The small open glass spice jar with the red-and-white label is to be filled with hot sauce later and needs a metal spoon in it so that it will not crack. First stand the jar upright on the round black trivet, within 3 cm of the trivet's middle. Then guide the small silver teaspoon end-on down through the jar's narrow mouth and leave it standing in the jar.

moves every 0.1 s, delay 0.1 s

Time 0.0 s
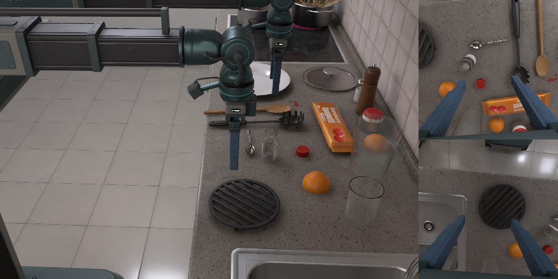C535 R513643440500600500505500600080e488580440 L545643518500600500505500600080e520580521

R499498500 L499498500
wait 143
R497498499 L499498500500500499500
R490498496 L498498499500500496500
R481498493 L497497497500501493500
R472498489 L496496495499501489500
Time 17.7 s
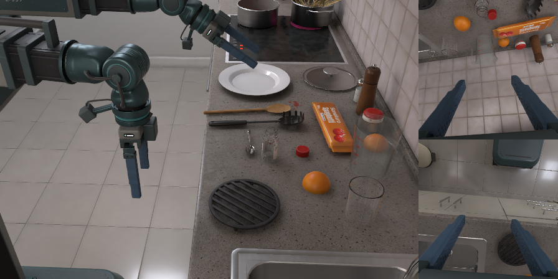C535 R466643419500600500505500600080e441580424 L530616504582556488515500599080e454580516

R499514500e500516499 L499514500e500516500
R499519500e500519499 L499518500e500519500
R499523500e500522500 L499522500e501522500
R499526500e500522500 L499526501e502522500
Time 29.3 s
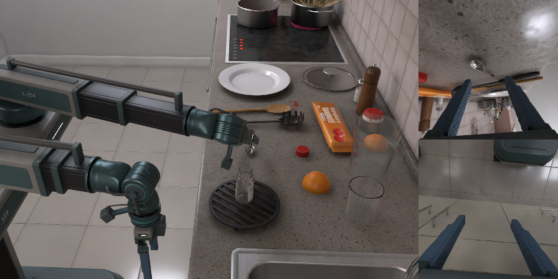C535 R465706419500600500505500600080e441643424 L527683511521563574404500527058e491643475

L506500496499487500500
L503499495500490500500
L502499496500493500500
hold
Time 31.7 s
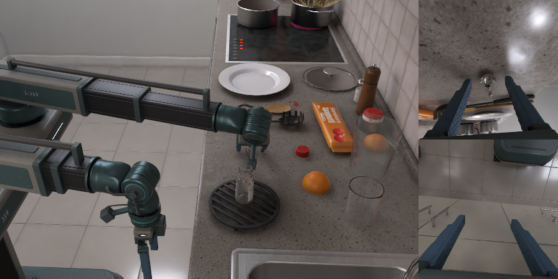C535 R465706419500600500505500600080e441643424 L530692511502577564400499504054e505643480

L499499500500500500460
L499499500500500500468
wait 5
R499497501 L499497500
R499493501e500495500 L499493500e500495500
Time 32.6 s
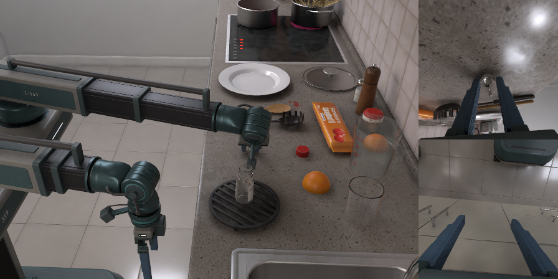C535 R465706419500600500505500600080e441643424 L530692511502577564400499504027e505643480

R499488500e501489499 L499487501e500489500
R499482500e501483499 L499481501e500483500
R499476500e501480500 L499476501e500480499
R499472501e501478500 L499472500e500478498
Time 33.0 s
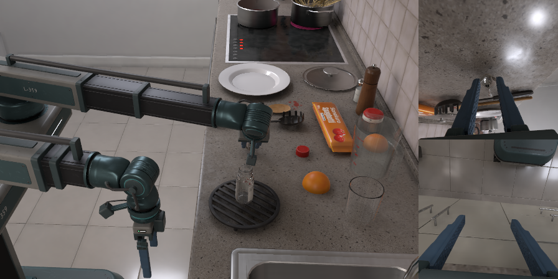C535 R465702419500600500505500600080e441639424 L530687511502577564400499504027e505639480

R500469501e501477500 L499469500e500477496
R500470500e501478500 L500471500e500478498
R499470500e500478499 L499472501e500478499
R499470500e500478499 L499473501e500478500
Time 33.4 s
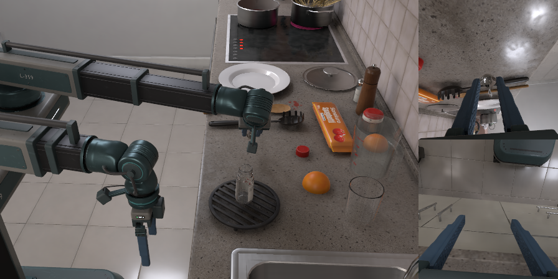C535 R466692419500600500505500600080e441629424 L530676510502576565400499504027e505629479

R499469501e500478500 L499472501e500478499
R499469501e500478500 L499473500e500478500
R499470500e500478500 L499473500e500478500
R499470500e500478499 L499473500e500478499
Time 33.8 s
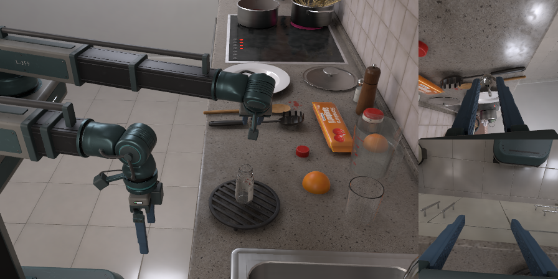C535 R466682419500600500505500600080e441619424 L530667511502576565400499504027e505619479

R499469500e500478500 L499472501e500478499
R499470501e500478500 L499473501e500478500
R499470501e500478500 L499473501e500478500
R499470501e500478500 L499473500e500478499
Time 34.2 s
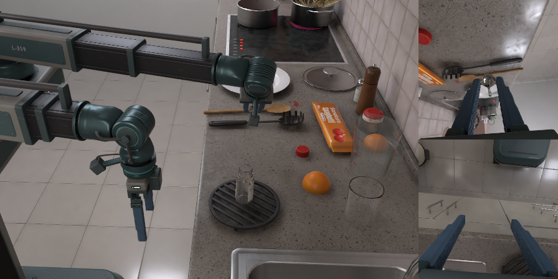C535 R465672419500600500505500600080e441609424 L530657511502576565400499504027e505609479

R499470500e500478499 L499473500e500478499
R499473500e500478499 L499476500e500478501
R499479500e500481499 L499482501e500481503
R499487501e500489500 L499489501e500489502
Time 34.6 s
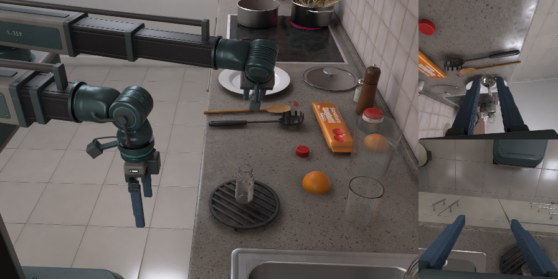C535 R465662419500600500505500600080e441599424 L530647510502576565400499504027e505599479

hold
hold
L499504497497499499500
R499499500 L499509493492498499500
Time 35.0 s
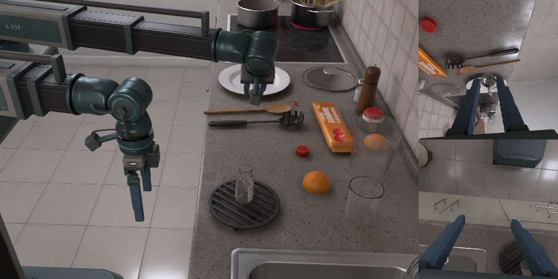C535 R466659419500600500505500600080e441596424 L530644511502577564400499504027e505596480

L500513490488498500500
L501515488486498500500
L501516487484498500500
L500516485482497500500
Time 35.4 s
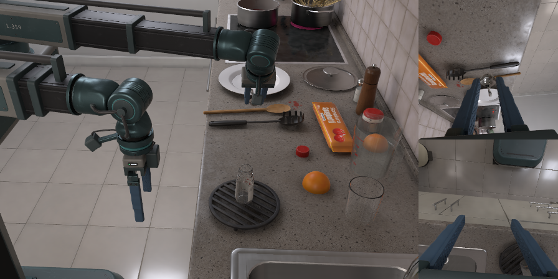C535 R466659419500600500505500600080e441596424 L530650506501586552400500501027e506596483

L500514483481497500500
L501511482482497499500
L502509483482497499500
L502506482482497499500
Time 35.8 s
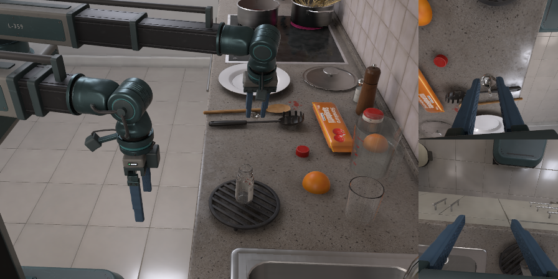C535 R466659419500600500505500600080e441596424 L531656499500596527400500497027e508596490

L502504482482497499500
L502501482481497499500
L502498482481497498500
L503496482482497498500
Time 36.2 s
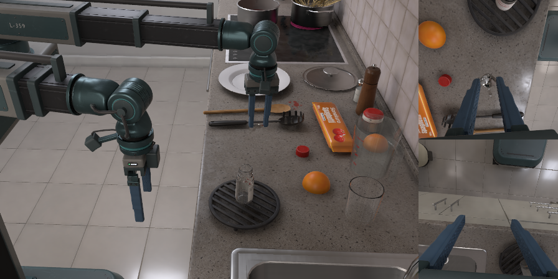C535 R466659419500600500505500600080e441596424 L532659491500600501400500492027e508596497

L503493481482497498500
L503491482482497498500
L503488483482496498500
L503485482482496497500
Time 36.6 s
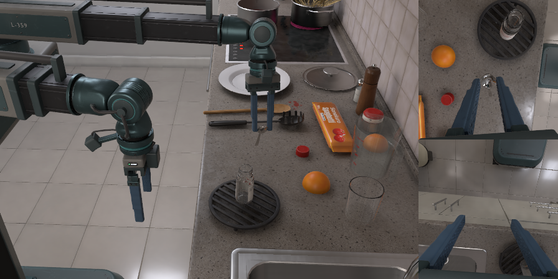C535 R466659419500600500505500600080e441596424 L534657483504597474401500488027e507596504

L503482482482497497500
L502480483482497497500
L501478483483497497500
L500476483483497496500
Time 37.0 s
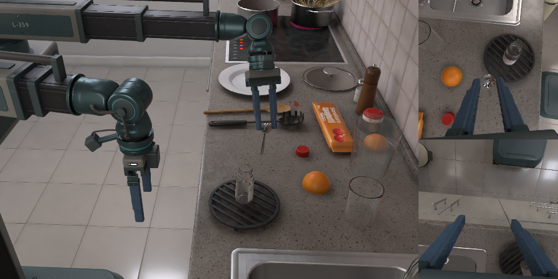C535 R466659419500600500505500600080e441596424 L536650475509586450402500482027e506596511

L498473482482497496500
L495471481482497496500
L487470479483497496500
L479471477484497496500
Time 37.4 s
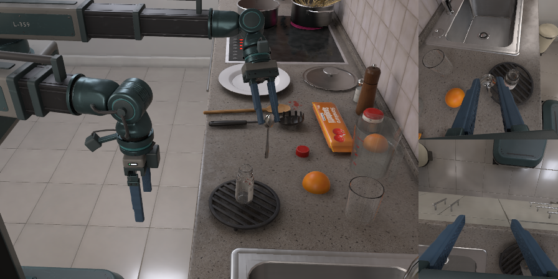C535 R466659419500600500505500600080e441596424 L535640468516570430403500478027e501596515

L473479479489497497500
L472489483
L476496488
L483499493
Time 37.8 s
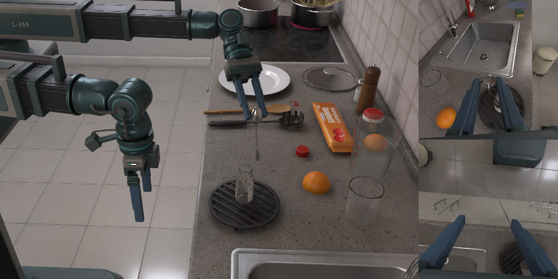C535 R465659419500600500505500600080e441596424 L525632459522557421403501474027e487596512

L491500497
L496499499
hold
hold
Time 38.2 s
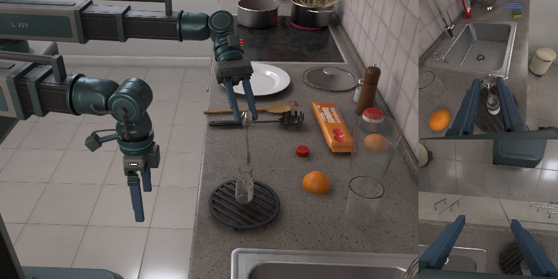C535 R466659419500600500505500600080e441596424 L521632457522557421403500474027e483596511

L498502499502500501500
L497504497503500501500
L497506496504500501500
L498506497505500501500
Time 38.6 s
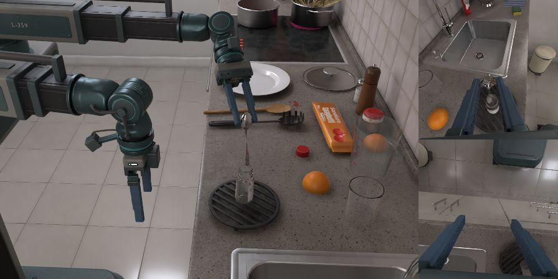C535 R466659419500600500505500600080e441596424 L521634456521560423403500474027e483596509

L499505497504500501500
L499503497503500501500
L499501499
hold
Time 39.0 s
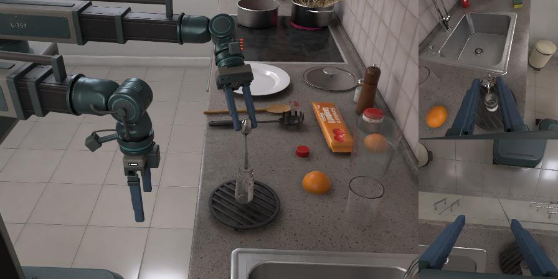C535 R466659419500600500505500600080e441596424 L521636454520564426403500474027e484596506

hold
L499499501
R499503501e500504500 L499503500e500504500
R499510501e500511500 L499510500e500511500
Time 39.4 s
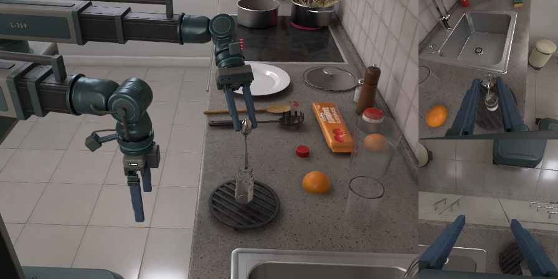C535 R466659419500600500505500600080e441596424 L521637454520564426403500474027e484596506

R499518500e500518500 L499518500e500518499
R499525500e500522499 L499524501e500522499
R499528500e500523499 L498527501e500523498
R499528500e500522500 L498527500e500522498
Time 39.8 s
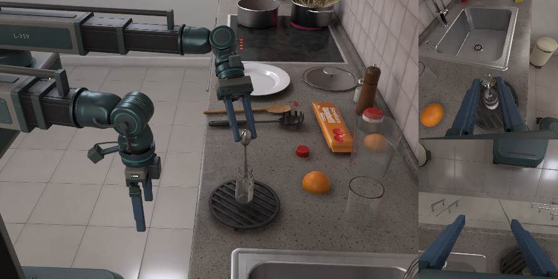C535 R466667419500600500505500600080e441603424 L521645454520565427403500474027e484603506

R498528500e500522500 L499525500e500522498
R498527501e500522500 L499523501e500522500
R499526501e500522500 L499522501e500522501
R499522500e501522500 L499518501e499522502
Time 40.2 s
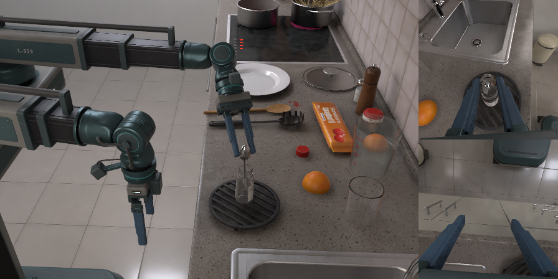C535 R465677419500600500505500600080e441613424 L521656454520565427403500474027e484613506

R499514500e500515499 L499511500e499515502
hold
hold
L499498500500500500540
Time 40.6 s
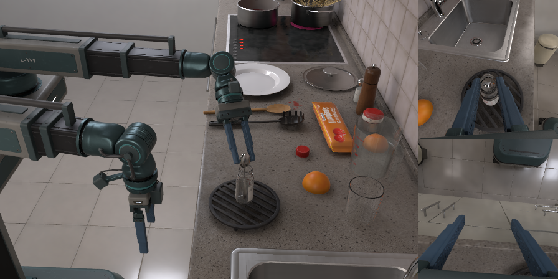C535 R465682419500600500505500600080e441620424 L521660454520564426403500474027e484620506

L499498500500500500540
L499498501500500500540
L499498501500500499540
L499499500500500499533
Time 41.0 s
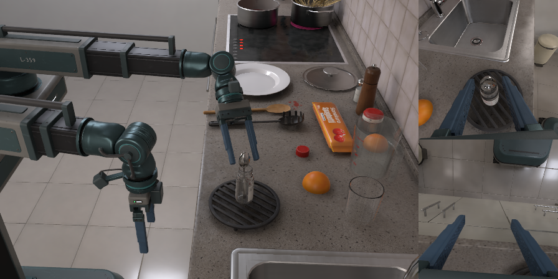C535 R465682419500600500505500600080e441619424 L521660454520564426403500474055e484619506

L498499500500500500500
hold
hold
L499498502
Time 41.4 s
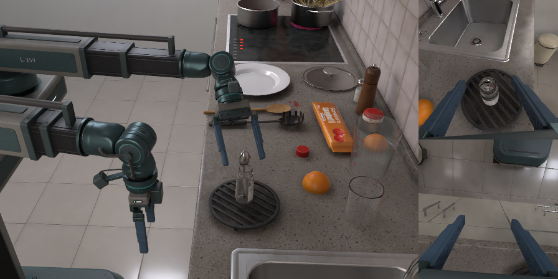C535 R465682419500600500505500600080e441619424 L521660454520564426403500474080e484619506

L497495508498500499500
L494492517497500499500
L492490526495500499500
L491487530494500498500
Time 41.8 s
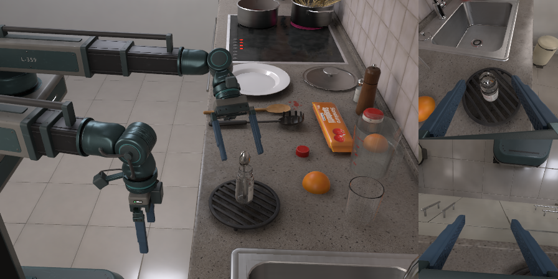C535 R465682419500600500505500600080e441619424 L519658459521561424403500474080e482619510

L491487529494500498500
L491489525495500499500
L494491520496500499500
L496493514497500499500
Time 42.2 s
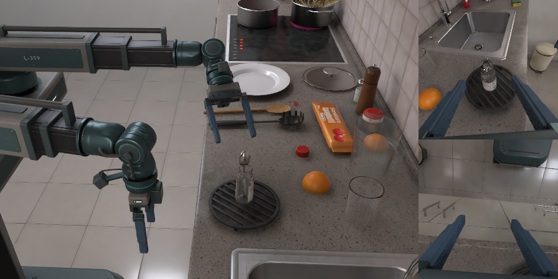C535 R465682419500600500505500600080e441619424 L516654471522554419404500474080e478619523

L497496506
L498498502
hold
hold
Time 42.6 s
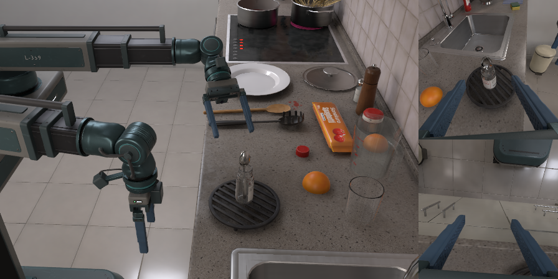C535 R465682419500600500505500600080e441619424 L515653474522553418403500474080e477619526

hold
hold
hold
hold
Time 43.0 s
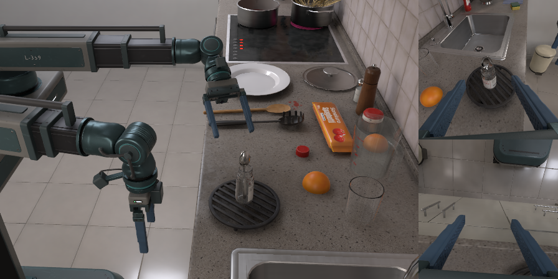C535 R465682419500600500505500600080e441619424 L515653474522553418403500474080e477619526

hold
hold
hold
hold
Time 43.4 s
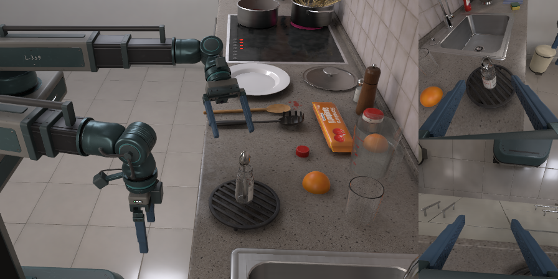C535 R465682419500600500505500600080e441619424 L515653474522553418403500474080e477619526

done
